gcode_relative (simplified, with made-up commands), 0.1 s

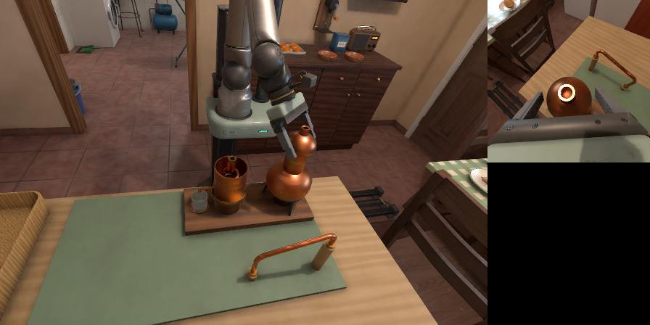R 507 85 1063, 48 42 -77, 65 -76 -1, 102. Camera 960 -204 1429, -72 22 -66, 20 97 11

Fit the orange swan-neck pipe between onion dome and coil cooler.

G91 G1 X-1.3 Y-1.6 Z9.5
